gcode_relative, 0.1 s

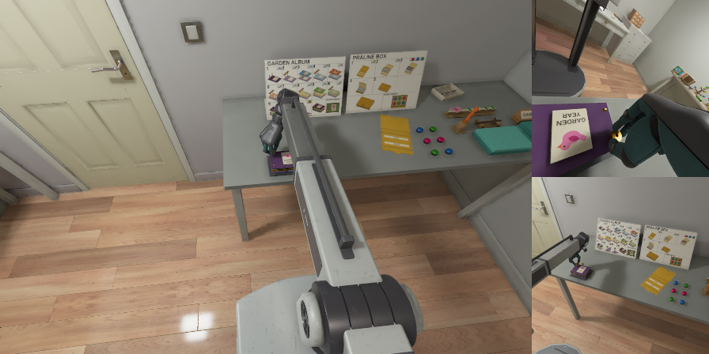R 710 47 70, 1 -1 -100, -68 73 -1, 12, tips 16 33 121, 23 60 122, 5 59 123, -8 29 64, -17 31 57. Base. Camera 26 162 864, 57 -7 -82, -12 -99 0

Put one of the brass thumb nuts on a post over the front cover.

G91 G1 X-0.1 Y0.1 Z-1.7 A0.0 B0.0 C0.0 S0.0
